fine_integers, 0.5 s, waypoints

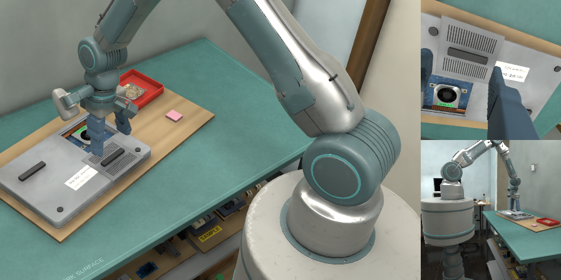R 549 153 893, -3 10 -99, -23 97 10, 77. Base. Camera -283 661 1818, 51 -53 -67, -66 -75 9
54859,15261,89275,3637,-30999,-1624,7688,0,0,0

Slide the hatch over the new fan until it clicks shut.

54143,15304,89017,3630,-30904,-1617,7688,-2,-6,-1
